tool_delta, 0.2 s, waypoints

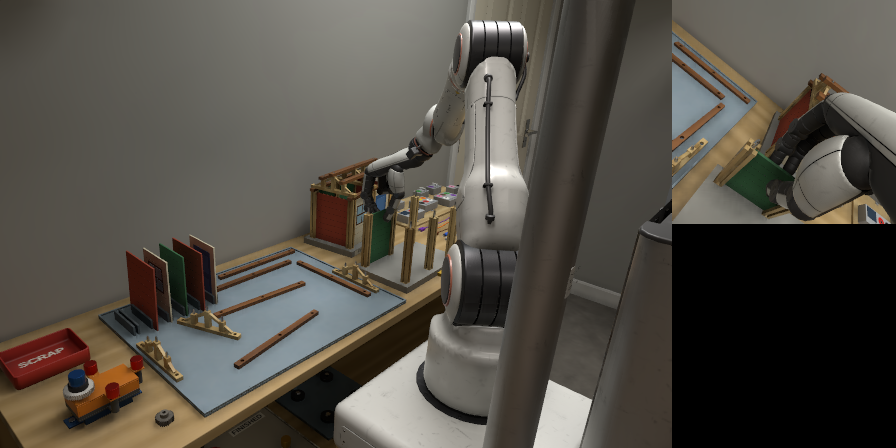R 138 459 1276, -3 100 1, -79 -3 61, 17, tips 21 48 176, 34 86 178, 8 85 178, -14 57 86, -31 56 79. Base. Camera 616, 1 36 93, 100 -4 0

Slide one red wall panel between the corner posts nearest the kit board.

R500500499500500500501t500499500i500500500m500500500r500500505l501500502 B500500500
